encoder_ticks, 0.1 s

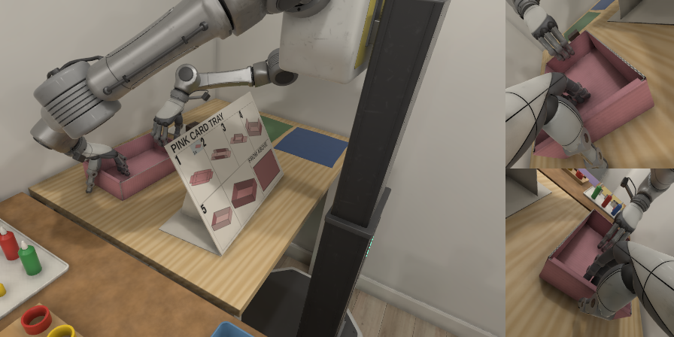R joints 31 16 -38 65 -115 60 114, 545 20 53, 2 1 -100, 5 100 1, 28, tips 15 29 134, 25 73 135, 7 73 135, -11 74 131. L joints 38 45 -60 72 103 -54 -82, 573 267 17, 1 -2 -100, 5 100 -2, 104, tips 9 10 133, 25 -112 135, 7 -112 135, -11 -113 132. Torso joints 941. Base. Camera -196 785 630, 40 -74 -54, -86 -51 7
2396,2227,1617,2785,744,2735,3345,28,15,29,134,25,73,135,7,73,135,-11,74,131,2477,2558,1369,2868,3225,1437,1115,104,9,10,133,25,-112,135,7,-112,135,-11,-113,132,941,0,0,2048

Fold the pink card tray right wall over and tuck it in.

2375,2248,1634,2839,769,2726,3330,33,15,26,134,25,76,135,7,76,135,-11,76,131,2481,2552,1355,2865,3208,1441,1131,104,8,10,133,25,-112,135,6,-115,136,-11,-113,132,940,0,0,2048
